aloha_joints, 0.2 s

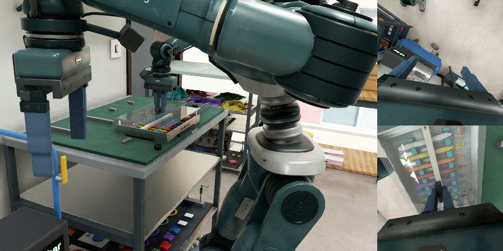R joints 86 84 -109 126 -104 72 -23, 316 -347 920, 0 1 -100, 92 -39 0, 13. L joints 17 86 -3 105 90 -105 16, 360 478 1089, 0 0 -100, 0 100 0, 110. Torso joints 459. Base. Camera 203 885 1251, 1 -95 -30, -100 -2 4
[0.305, 1.497, -0.047, 1.834, 1.570, -1.839, 0.277, 1.00, 1.508, 1.466, -1.906, 2.207, -1.815, 1.252, -0.395, 0.12, 0.459, 0.000, 0.000, 0.000]

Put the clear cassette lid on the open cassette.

[0.303, 1.499, -0.046, 1.834, 1.571, -1.837, 0.277, 1.00, 1.504, 1.467, -1.907, 2.206, -1.819, 1.248, -0.395, 0.00, 0.459, 0.000, 0.000, 0.000]
